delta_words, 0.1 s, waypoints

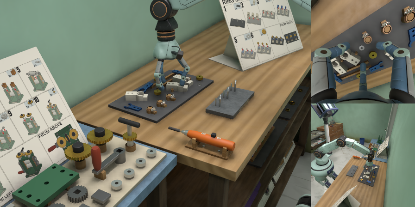R 34 525 1177, 5 99 -10, -100 6 8, 71, tips 0 -44 146, 38 22 146, -38 22 146. Base. Camera 584, -1 46 89, 100 2 0

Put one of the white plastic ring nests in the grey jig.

R near 2 cw 2 open 1t500500500i500501500m499501500 B500500500
